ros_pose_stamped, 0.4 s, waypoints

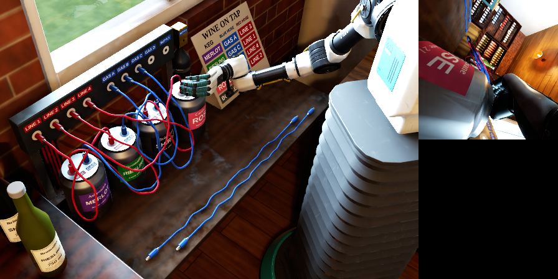R 513 -399 213, 100 -7 1, 7 98 17, 13, tips 13 35 124, 21 62 125, 3 63 126, -13 62 122, -28 62 110. Base. Camera 668 773 1187, -14 -68 -72, -98 19 1
pose: {position: {x: 0.5128, y: -0.3991, z: 0.2132}, orientation: {x: 0.084, y: 0.700, z: 0.034, w: 0.708}}
gripper: {position: 0.0126}
thumb: {thumb_x: 0.0126, thumb_y: 0.0349, thumb_z: 0.1238}
index: {index_x: 0.0213, index_y: 0.0618, index_z: 0.1254}
middle: {middle_x: 0.0032, middle_y: 0.0631, middle_z: 0.1264}
ring: {ring_x: -0.0126, ring_y: 0.0617, ring_z: 0.1216}
little: {little_x: -0.0279, little_y: 0.0619, little_z: 0.1095}
base: {forward: 0.0000, left: 0.0000, turn_left: 0.000}

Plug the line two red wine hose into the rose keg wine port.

pose: {position: {x: 0.5156, y: -0.3971, z: 0.2176}, orientation: {x: 0.042, y: 0.721, z: -0.020, w: 0.691}}
gripper: {position: 0.0202}
thumb: {thumb_x: 0.0149, thumb_y: 0.0292, thumb_z: 0.1244}
index: {index_x: 0.0205, index_y: 0.0641, index_z: 0.1253}
middle: {middle_x: 0.0042, middle_y: 0.0641, middle_z: 0.1244}
ring: {ring_x: -0.0125, ring_y: 0.0648, ring_z: 0.1214}
little: {little_x: -0.0279, little_y: 0.0664, little_z: 0.1095}
base: {forward: 0.0000, left: 0.0000, turn_left: 0.001}
